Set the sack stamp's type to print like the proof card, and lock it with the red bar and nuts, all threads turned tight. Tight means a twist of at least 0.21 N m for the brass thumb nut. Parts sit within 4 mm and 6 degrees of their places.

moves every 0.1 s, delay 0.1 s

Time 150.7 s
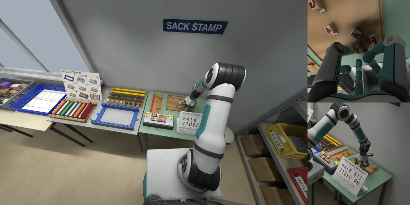C552 R578697390491599504513505401029t500474647i526491609m512516647r488517647l474492608e564558323

hold
R500506499
R500512498
R500514498
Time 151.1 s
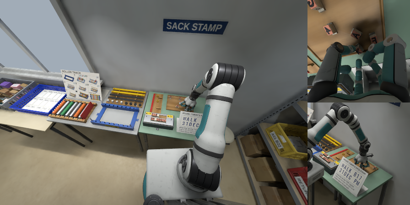C552 R578699390491599503513505401029t500474647i526491609m512516647r488517647l474492608e565559324

R500510499
R500506498
hold
R500499499
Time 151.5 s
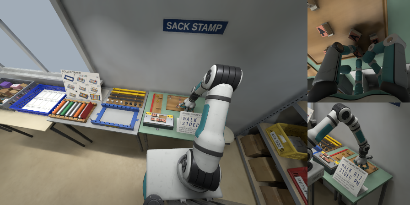C552 R578703390491599503513505401029t500474647i526491609m512516647r488517647l474492608e565561326

hold
Rt500504500m495493500r505493500
hold
hold
Rt500503500
